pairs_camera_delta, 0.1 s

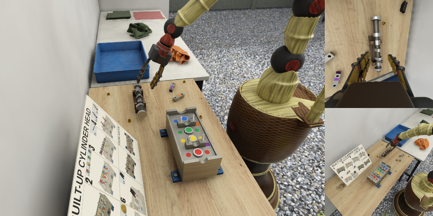R -78 -129 993, -45 73 51, -88 -25 -42, 60. Base. Camera 659, 1 -78 -63

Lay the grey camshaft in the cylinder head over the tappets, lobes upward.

position x=-8 y=+1 z=+23 rotation rx=-0.8 ry=-0.4 rz=-0.7 | base forward=+0 left=+0 turn_left=+0.0
